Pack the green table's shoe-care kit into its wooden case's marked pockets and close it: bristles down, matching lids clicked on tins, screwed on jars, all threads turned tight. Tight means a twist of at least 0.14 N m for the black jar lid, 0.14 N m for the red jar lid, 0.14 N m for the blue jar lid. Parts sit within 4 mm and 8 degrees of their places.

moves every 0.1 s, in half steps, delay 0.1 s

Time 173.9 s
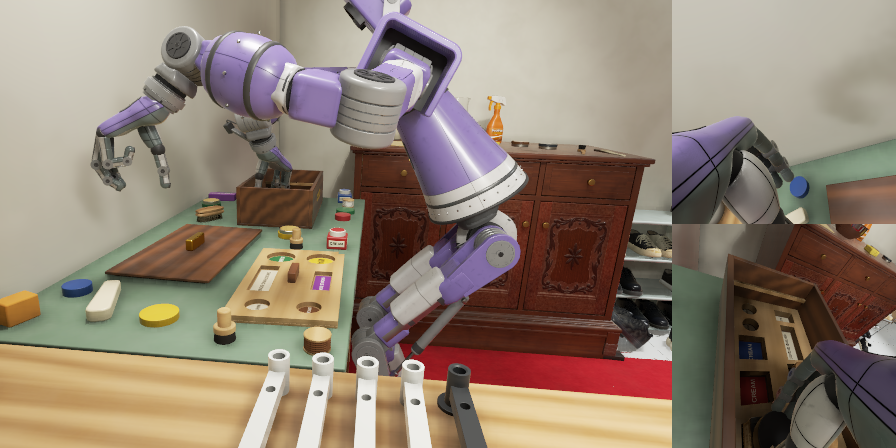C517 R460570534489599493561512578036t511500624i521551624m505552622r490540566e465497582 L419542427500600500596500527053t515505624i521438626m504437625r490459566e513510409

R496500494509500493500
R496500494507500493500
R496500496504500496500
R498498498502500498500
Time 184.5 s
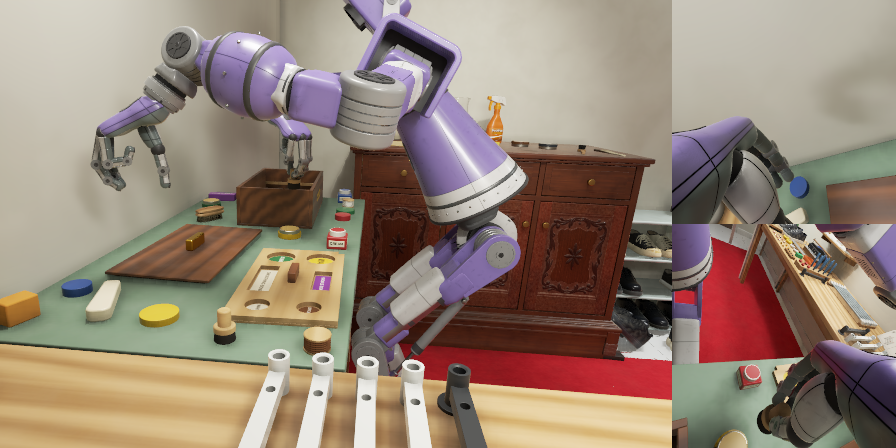C517 R479545495495600507569508428010t515534624i523559625m506559625r490542556e465502580 L419542427499600500596500527053t515505624i521438626m504437625r490459566e513510409

R473502616504472494500e510506579
R473502615504472494500e516508577
R473502615504472496500e520506573
R475504614506472496500e522502569
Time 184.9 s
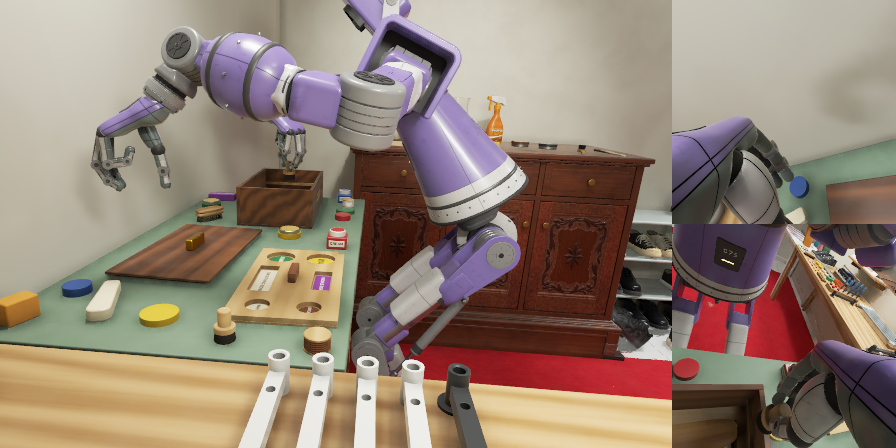C517 R474545519498600507582506443010t515534624i523559625m506559626r490543555e467503598 L419542427499600500596500527053t515505624i521438626m504437625r490459566e512510409

R473504615506472496500e523500564
R473502616506472496500e525498562
R475502614506472496500e527496558
R475504614506472498500e526492552
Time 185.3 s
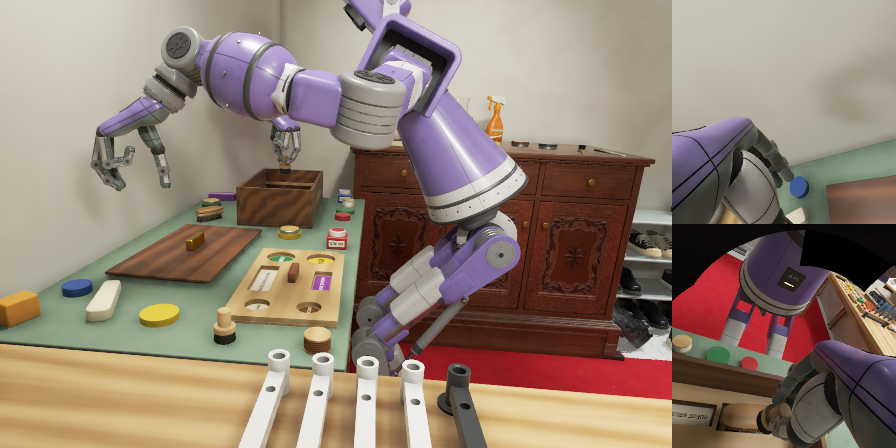C517 R469545543498600509592505460010t515534624i523559625m506559626r490543555e472503612 L419542427499600500596500527053t515505624i521438626m504437625r490459566e513510409

R473504615506472498500e528472554
R473508613506474496500e528452550
R476518604506472496500e523448536
R481532590506472498500e518460525
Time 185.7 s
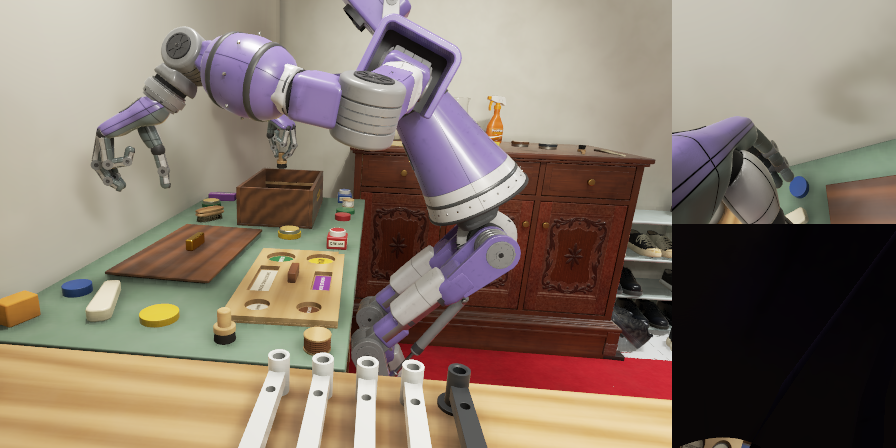C517 R464545567498599512598504479010t515534624i523559625m506559626r490543555e479497623 L419542427500600500596500527053t515505624i521438626m504437625r490459566e512511409

R485546567504482498500e513484517
R489552543
R494558525
R497560514
